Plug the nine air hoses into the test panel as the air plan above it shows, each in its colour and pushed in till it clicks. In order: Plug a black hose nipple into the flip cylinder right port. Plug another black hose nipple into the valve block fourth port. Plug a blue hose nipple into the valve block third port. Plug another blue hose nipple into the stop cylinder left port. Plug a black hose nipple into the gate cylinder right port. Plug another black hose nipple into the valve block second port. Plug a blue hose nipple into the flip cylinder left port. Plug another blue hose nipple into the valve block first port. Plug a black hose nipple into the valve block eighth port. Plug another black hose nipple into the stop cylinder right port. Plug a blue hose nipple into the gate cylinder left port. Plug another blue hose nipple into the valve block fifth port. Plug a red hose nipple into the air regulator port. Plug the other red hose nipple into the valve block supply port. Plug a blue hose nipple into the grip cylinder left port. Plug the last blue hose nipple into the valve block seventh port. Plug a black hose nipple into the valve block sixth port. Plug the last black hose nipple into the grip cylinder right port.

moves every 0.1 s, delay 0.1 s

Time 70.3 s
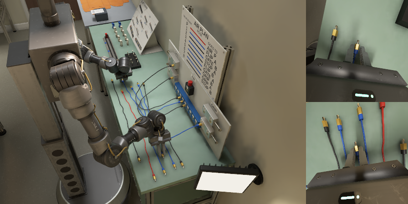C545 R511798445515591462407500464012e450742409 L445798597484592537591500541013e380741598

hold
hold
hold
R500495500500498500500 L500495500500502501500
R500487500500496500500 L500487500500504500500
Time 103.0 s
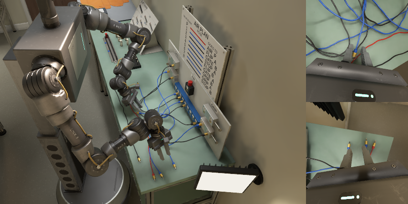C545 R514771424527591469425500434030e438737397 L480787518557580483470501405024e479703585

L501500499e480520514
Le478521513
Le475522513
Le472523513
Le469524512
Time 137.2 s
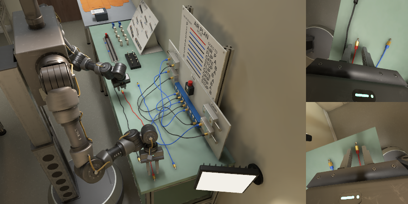C545 R499789412509591460402500478030e434737389 L447789566495594533591491540030e379744580

hold
R500505500500500500495 L500502501501500502495
R501511500 L501505502502500504500
R501518500 L501510504503500507500
R502520500 L501513505504500509500
R501518500 L501516504503499507500
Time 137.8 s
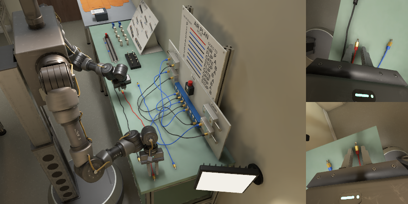C545 R500793412509591460402500478025e434738390 L447791567490593535591494540025e382744579

R500512500 L501516502502499504500
R500506500 L500514501
L500509500
R500501500500499500500
hold
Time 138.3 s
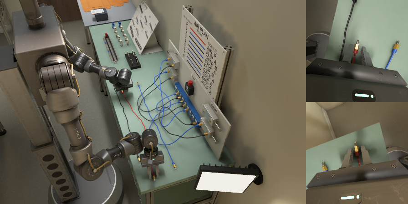C545 R500798412509591460402500478025e432740393 L447798568484591538591500541025e385744576

hold
R500501500500500500475 L500502499499501500475
hold
L500502499500500500500
hold
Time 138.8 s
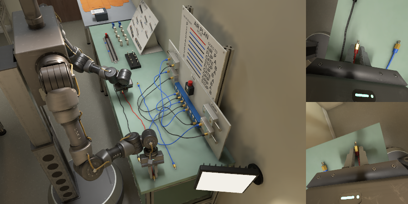C545 R500798412509591460403500478012e432740393 L447798568484591537592500540013e385744576

hold
hold
R500495501500499500500 L500495500500501500500
R500487501500497500500 L501487500499503499500
R500472504500493500500 L503473499498509494500
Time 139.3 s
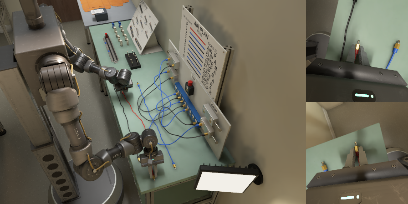C545 R500797412510591460403500477012e432740393 L447797568484591538592500540012e385744576

R500462507500488500500 L506463497497515490500
R500459516500480500500 L509461495498524490500
R501464524500473501500 L512465494500529494500
R502472531500469501500 L515471493502532499500
R504477534500468500500 L516475493503532502500
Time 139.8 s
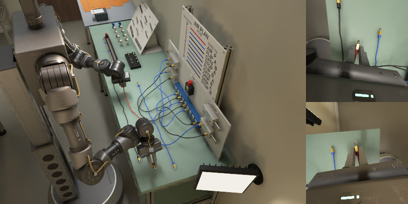C545 R500780419521591465414500449012e435735385 L451781566508593537599489507012e381742583

R504479536500467500500 L517478491504531503500
R503478538500467500500 L517478490504530503500
R501477547500468500500 L521476487504530503500
R502478556501470500500 L526476484503529503500
R503479564501473500500 L531477480503526503500
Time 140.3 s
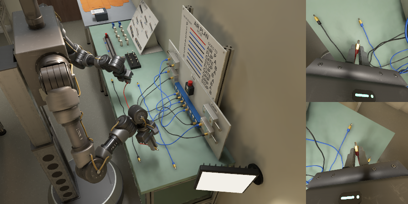C545 R501769439536591480453500412012e436736388 L460769561522591535590495456012e385742582

R503480569500475501500 L535478478502523503500
R503480570500477500500 L536478477502522502500
R503480570500478501500 L536479477501523501500
R504481569501479500500 L537480479500523500500
R508481567502479500500 L540482481500522500500
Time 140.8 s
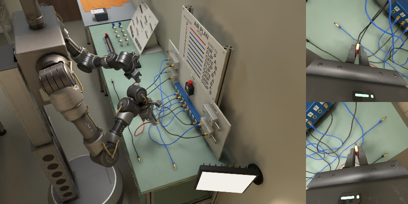C545 R502760472540591496492499400012e446741408 L477759550530591527565500424012e397740572

R517483560504480500500 L548487488500519499500
R527485551505483501500 L554494496500516499500
R535489539506486501500 L557500504500513499500
R539490532507488501500 L556504508500511499500
R538493527507490501500 L551510511500509499500
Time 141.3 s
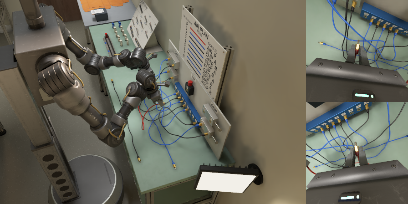C545 R513752497538592514521506402012e450742436 L502755547537591517541500409012e411735560

R535494526506492501500 L545515511500507499500
R529498525504495500500 L534525509500504500500
R523501525 L524532507500502500500
R518504524 L514538505
R515504523 L509539505500500499500
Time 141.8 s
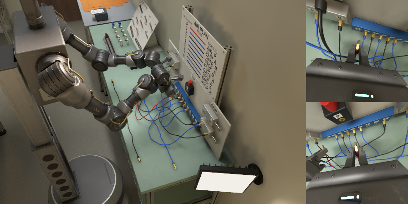C545 R527751511534591524531513406012e452737456 L520766552538592514533500406012e423727559

R513505521 L506538505
R512504518500500500500 L506535505
R512502513 L507527504
R511501508 L507519504
R510500504 L506511503
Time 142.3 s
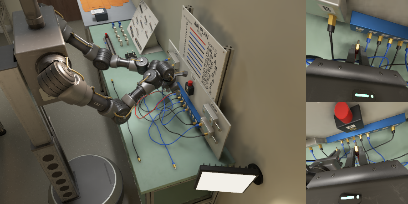C545 R533753520535591524531513406012e457732463 L523782553538591514533500406012e426725558

R507500502 L503507502
L502504501
hold
R500500500
hold
hold
